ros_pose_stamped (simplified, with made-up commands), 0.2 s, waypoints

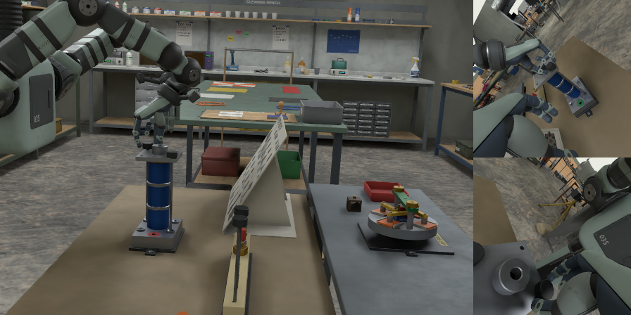R 398 -10 238, 0 0 -100, -92 -39 0, 18, tips 12 18 104, 13 61 105, 5 37 62, -8 34 55. L 412 174 251, 0 0 -100, -26 97 0, 52, tips 12 -7 105, 20 -71 105, 5 -71 105, -9 -34 55. Base. Camera 677 -1355 502, -4 98 -21, 100 5 4
right_pose: {position: {x: 0.3981, y: -0.0103, z: 0.2378}, orientation: {x: -0.834, y: 0.551, z: 0.001, w: 0.001}}
right_gripper: {position: 0.0177}
right_thumb: {thumb_x: 0.0125, thumb_y: 0.0183, thumb_z: 0.1043}
right_index: {index_x: 0.0128, index_y: 0.0607, index_z: 0.1051}
right_middle: {middle_x: 0.0052, middle_y: 0.0367, middle_z: 0.0620}
right_ring: {ring_x: -0.0083, ring_y: 0.0340, ring_z: 0.0551}
left_pose: {position: {x: 0.4124, y: 0.1738, z: 0.2509}, orientation: {x: 0.131, y: -0.991, z: -0.001, w: 0.000}}
left_gripper: {position: 0.0516}
left_thumb: {thumb_x: 0.0123, thumb_y: -0.0069, thumb_z: 0.1047}
left_index: {index_x: 0.0201, index_y: -0.0711, index_z: 0.1054}
left_middle: {middle_x: 0.0049, middle_y: -0.0713, middle_z: 0.1054}
left_ring: {ring_x: -0.0088, ring_y: -0.0336, ring_z: 0.0550}
base: {forward: 0.0000, left: 0.0000, turn_left: 0.000}

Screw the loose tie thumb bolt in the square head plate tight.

right_pose: {position: {x: 0.3972, y: -0.0098, z: 0.2383}, orientation: {x: -0.829, y: 0.559, z: -0.003, w: -0.001}}
right_gripper: {position: 0.0132}
right_thumb: {thumb_x: 0.0125, thumb_y: 0.0223, thumb_z: 0.1043}
right_index: {index_x: 0.0128, index_y: 0.0567, index_z: 0.1051}
right_middle: {middle_x: 0.0052, middle_y: 0.0368, middle_z: 0.0622}
right_ring: {ring_x: -0.0083, ring_y: 0.0340, ring_z: 0.0552}
left_pose: {position: {x: 0.4124, y: 0.1737, z: 0.2510}, orientation: {x: 0.131, y: -0.991, z: -0.002, w: 0.000}}
left_gripper: {position: 0.0520}
left_thumb: {thumb_x: 0.0125, thumb_y: -0.0065, thumb_z: 0.1047}
left_index: {index_x: 0.0200, index_y: -0.0716, index_z: 0.1054}
left_middle: {middle_x: 0.0049, middle_y: -0.0721, middle_z: 0.1054}
base: {forward: 0.0000, left: -0.0001, turn_left: 0.000}
